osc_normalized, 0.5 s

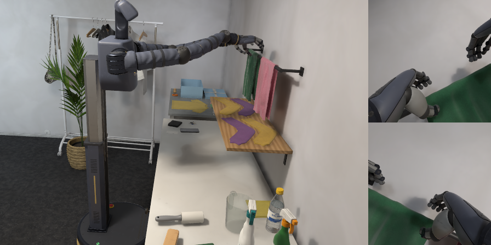R 820 81 824, 63 25 -74, 76 0 65, 56, tips 15 12 124, 21 83 125, 4 84 126, -13 83 122, -27 84 111. L 812 258 816, 79 -25 -57, -58 0 -81, 56, tips 15 -12 125, 21 -83 126, 4 -84 125, -12 -83 121, -27 -85 110. Base. Camera 372 -1795 1042, 3 94 -35, 100 -1 6

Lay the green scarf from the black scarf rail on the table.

[0.047, 0.000, -0.061, 0.004, -0.004, 0.001, -0.11, 0.001, -0.004, 0.000, 0.000, -0.008, 0.000, 0.000, 0.000, 0.000, 0.000, 0.000, 0.000, -0.001, -0.012, -0.005, 0.065, 0.003, -0.053, 0.000, 0.000, 0.000, -0.12, 0.001, -0.005, 0.000, 0.000, 0.003, 0.000, 0.000, 0.007, 0.000, 0.000, 0.000, 0.000, -0.001, 0.015, -0.001, 0.000, 0.000, 0.000]
